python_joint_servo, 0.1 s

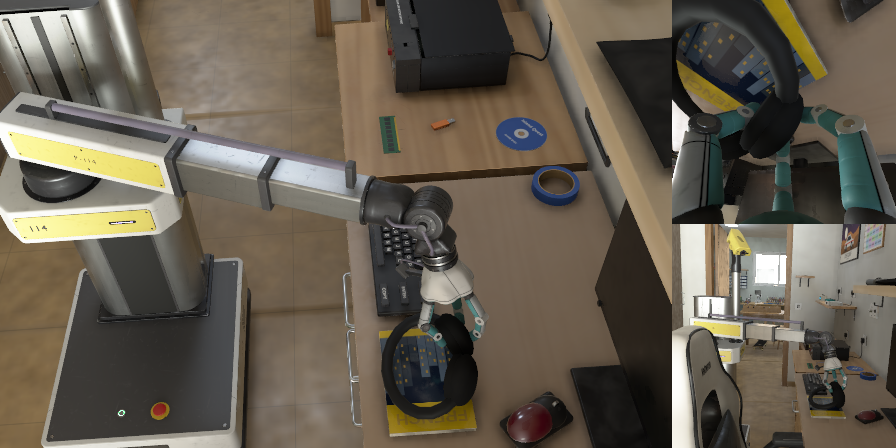R joints -68 147 144 -13 -71 -41, 401 734 79, 32 22 -92, -38 92 9, 43, tips 0 -36 147, 22 12 145, -23 12 145. Torso joints 576. Camera 1129 535 1204, -66 -1 -75, 5 100 -5
arm.servo_j([-1.190, 0.147, 0.144, -0.231, -1.239, -0.721])
arm.gripper.move(0.043)
arm.move_thumb(0.000, -0.036, 0.147)
arm.move_index(0.022, 0.012, 0.145)
arm.move_middle(-0.023, 0.012, 0.145)
torso.move(0.576)

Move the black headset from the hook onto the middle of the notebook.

arm.servo_j([-1.193, 0.146, 0.143, -0.243, -1.229, -0.715])
arm.gripper.move(0.027)
arm.move_thumb(0.000, -0.012, 0.138)
arm.move_index(0.013, -0.004, 0.138)
arm.move_middle(-0.013, -0.004, 0.138)
torso.move(0.554)
